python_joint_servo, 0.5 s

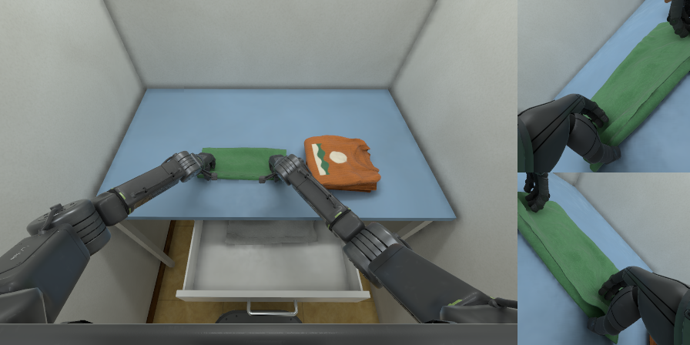R joints 32 6 -42 60 5 -44 31, 608 -56 815, 8 1 -100, 98 18 8, 37, tips 12 12 105, 18 62 106, 3 62 105, -10 63 102, -23 66 92. L joints 44 29 -70 63 28 -34 42, 617 178 814, 7 -1 -100, -98 17 -7, 39, tips 12 -10 105, 18 -62 105, 4 -62 105, -11 -62 103, -24 -62 92. Torso joints 839. Base. Head 0 54. Camera 124 0 1499, 58 0 -81, 0 -100 0
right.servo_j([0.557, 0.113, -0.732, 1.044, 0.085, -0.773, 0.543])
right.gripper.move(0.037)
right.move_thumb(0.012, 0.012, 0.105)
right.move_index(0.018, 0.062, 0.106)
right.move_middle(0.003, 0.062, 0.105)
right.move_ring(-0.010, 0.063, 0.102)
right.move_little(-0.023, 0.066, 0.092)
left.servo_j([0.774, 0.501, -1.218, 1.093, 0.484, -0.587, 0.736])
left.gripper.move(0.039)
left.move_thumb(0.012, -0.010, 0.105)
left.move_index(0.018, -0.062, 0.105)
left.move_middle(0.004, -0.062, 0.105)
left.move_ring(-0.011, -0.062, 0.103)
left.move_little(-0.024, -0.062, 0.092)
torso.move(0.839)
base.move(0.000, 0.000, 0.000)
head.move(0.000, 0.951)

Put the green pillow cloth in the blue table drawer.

right.servo_j([0.581, 0.096, -0.732, 0.991, 0.089, -0.748, 0.536])
right.gripper.move(0.019)
right.move_thumb(0.012, 0.020, 0.105)
right.move_index(0.018, 0.048, 0.106)
right.move_middle(0.003, 0.053, 0.105)
right.move_ring(-0.010, 0.053, 0.102)
right.move_little(-0.023, 0.058, 0.092)
left.servo_j([0.786, 0.478, -1.220, 1.045, 0.496, -0.565, 0.719])
left.gripper.move(0.019)
left.move_thumb(0.012, -0.011, 0.105)
left.move_index(0.018, -0.053, 0.105)
left.move_middle(0.004, -0.053, 0.105)
left.move_ring(-0.011, -0.051, 0.103)
left.move_little(-0.023, -0.052, 0.092)
